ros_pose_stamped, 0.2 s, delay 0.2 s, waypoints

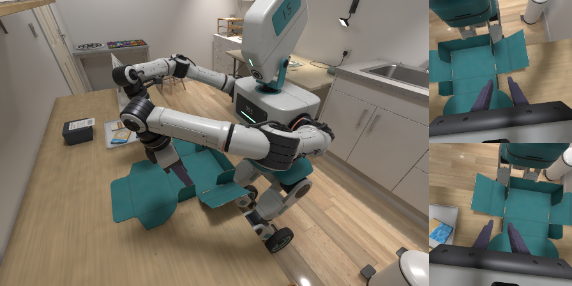R 472 -127 949, -33 1 -95, 2 100 1, 42. L 476 142 950, -33 -2 -94, 1 100 -3, 42. Base. Camera 579 553 1404, -35 -71 -61, -89 45 0
right_pose: {position: {x: 0.4718, y: -0.1272, z: 0.9494}, orientation: {x: -0.009, y: -0.986, z: -0.004, w: 0.166}}
right_gripper: {position: 0.0416}
left_pose: {position: {x: 0.4759, y: 0.1418, z: 0.9496}, orientation: {x: -0.005, y: -0.986, z: 0.013, w: 0.166}}
left_gripper: {position: 0.0422}
base: {forward: 0.0000, left: 0.0000, turn_left: 0.000}

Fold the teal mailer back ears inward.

right_pose: {position: {x: 0.4969, y: -0.1138, z: 0.9232}, orientation: {x: -0.009, y: -0.984, z: 0.018, w: 0.179}}
left_pose: {position: {x: 0.5052, y: 0.1237, z: 0.9224}, orientation: {x: -0.005, y: -0.984, z: -0.012, w: 0.177}}
base: {forward: 0.0000, left: 0.0000, turn_left: -0.001}
